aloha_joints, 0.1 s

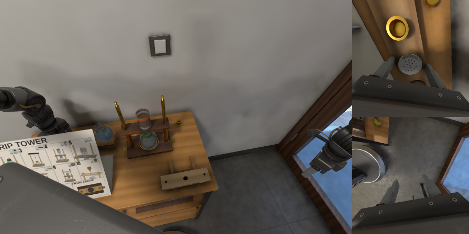R joints 90 37 -121 81 -60 4 -102, 562 -358 123, 0 0 -100, 84 -54 0, 62. L joints 78 77 -126 75 -43 9 5, 338 683 49, 0 0 -100, 100 4 0, 80. Torso joints 833. Base. Head 21 49. Camera 123 28 746, 61 23 -76, 36 -93 0
[1.365, 1.337, -2.202, 1.302, -0.747, 0.152, 0.088, 0.73, 1.570, 0.650, -2.103, 1.419, -1.043, 0.072, -1.779, 0.57, 0.833, 0.000, 0.000, 0.000, 0.368, 0.862]

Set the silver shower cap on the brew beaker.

[1.364, 1.338, -2.202, 1.303, -0.746, 0.151, 0.089, 0.37, 1.570, 0.650, -2.103, 1.418, -1.043, 0.073, -1.779, 0.57, 0.833, 0.000, 0.000, 0.000, 0.368, 0.862]
